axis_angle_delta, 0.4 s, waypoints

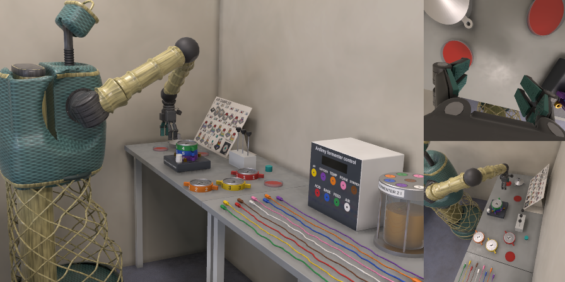R 626 202 99, -1 -1 -100, -4 -100 1, 99. Base. Camera -618 -2487 780, 48 85 -23, 87 -49 2

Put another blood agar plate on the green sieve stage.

position: 0.7 11.0 -4.8; rotation: 0.02 -0.02 1.00 19.3
base: 0.0 0.0 0.0
